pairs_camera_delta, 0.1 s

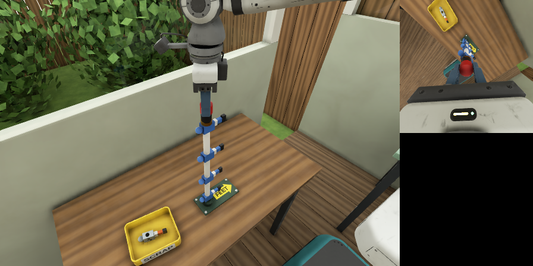R 15 -64 508, 3 73 68, 4 -68 73, 31. Camera 751, -3 -73 -68

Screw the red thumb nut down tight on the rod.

position x=+1 y=+0 z=+0 rotation rx=+0.0 ry=-0.1 rz=-0.1 grip=+10
